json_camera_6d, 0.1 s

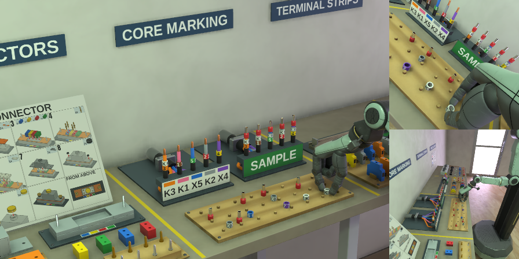R 354 153 1721, -1 94 35, -68 -26 68, 3, tips 20 41 148, 21 74 151, 8 52 90, -13 49 80. Base. Camera 804, -3 -93 -37
{"arm": {"position": [0.354, 0.153, 1.721], "rotation": [-0.729, 0.228, -0.645, -0.684, -0.260, 0.682], "gripper": 0.003, "thumb": [0.020, 0.041, 0.148], "index": [0.021, 0.074, 0.151], "middle": [0.008, 0.052, 0.090], "ring": [-0.013, 0.049, 0.080]}, "base": [0.000, 0.000, 0.000]}

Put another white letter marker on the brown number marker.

{"arm": {"position": [0.354, 0.154, 1.722], "rotation": [-0.729, 0.228, -0.645, -0.684, -0.256, 0.683], "gripper": 0.000, "thumb": [0.020, 0.044, 0.148], "index": [0.021, 0.068, 0.150], "middle": [0.007, 0.053, 0.089], "ring": [-0.013, 0.048, 0.080]}, "base": [0.000, 0.000, 0.000]}
